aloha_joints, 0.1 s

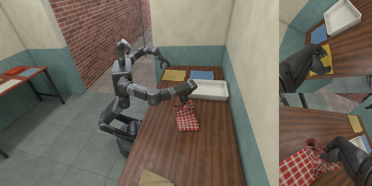R joints 104 51 -103 75 122 -85 -88, 504 -308 128, 7 -20 -98, -33 92 -21, 0, tips 20 36 126, 22 51 126, 3 46 125, -12 44 119, -27 49 109. L joints 92 61 -70 125 71 -89 55, 439 229 203, -8 4 -100, -99 9 8, 43, tips 15 -18 124, 21 -76 126, 4 -76 126, -13 -76 122, -28 -78 109. Torso joints 250. Base. Camera 214 -1276 986, -5 81 -58, 99 -3 -13
[1.602, 1.063, -1.225, 2.177, 1.234, -1.552, 0.967, 0.45, 0.015, -0.018, 0.124, 0.021, -0.076, 0.126, 0.004, -0.076, 0.126, -0.013, -0.076, 0.122, -0.028, -0.078, 0.109, 1.813, 0.883, -1.797, 1.313, 2.132, -1.482, -1.539, 0.00, 0.020, 0.036, 0.126, 0.022, 0.051, 0.126, 0.003, 0.046, 0.125, -0.012, 0.044, 0.119, -0.027, 0.049, 0.109, 0.250, 0.000, 0.000, 0.000]

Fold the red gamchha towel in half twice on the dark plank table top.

[1.602, 1.063, -1.226, 2.177, 1.234, -1.552, 0.967, 0.45, 0.015, -0.018, 0.124, 0.021, -0.076, 0.125, 0.004, -0.075, 0.126, -0.013, -0.076, 0.122, -0.028, -0.077, 0.109, 1.813, 0.883, -1.797, 1.313, 2.132, -1.482, -1.539, 0.00, 0.020, 0.076, 0.106, 0.019, 0.029, 0.115, 0.005, 0.037, 0.119, -0.011, 0.043, 0.119, -0.027, 0.050, 0.109, 0.250, 0.000, 0.000, 0.000]
